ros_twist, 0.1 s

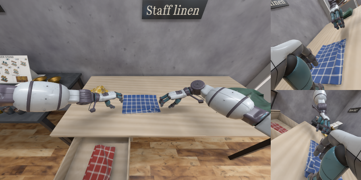R 669 -244 900, 0 36 -93, 2 93 36, 55, tips 21 21 153, 30 96 155, 6 96 154. L 683 147 905, 22 -30 -93, -53 76 -37, 55, tips 21 -20 153, 30 -95 155, 6 -96 154. Base. Head 0 40. Camera 199 0 1457, 76 0 -65, 0 -100 0

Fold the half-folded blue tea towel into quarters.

right_twist: {linear: {x: 0.014, y: 0.042, z: 0.000}, angular: {x: -0.12, y: 0.01, z: 0.05}}
right_gripper: {position: 0.055}
right_thumb: {thumb_x: 0.000, thumb_y: 0.000, thumb_z: 0.000}
right_index: {index_x: 0.000, index_y: 0.000, index_z: 0.000}
right_middle: {middle_x: 0.000, middle_y: 0.000, middle_z: 0.000}
left_twist: {linear: {x: 0.107, y: -0.012, z: 0.006}, angular: {x: 0.18, y: 0.14, z: -0.32}}
left_gripper: {position: 0.055}
left_thumb: {thumb_x: 0.000, thumb_y: 0.000, thumb_z: 0.000}
left_index: {index_x: 0.000, index_y: 0.000, index_z: 0.000}
left_middle: {middle_x: 0.000, middle_y: 0.000, middle_z: 0.000}
cmd_vel: {linear: {x: 0.000, y: 0.000}, angular: {z: 0.00}}
head: {pan: 0.00, tilt: 0.00}
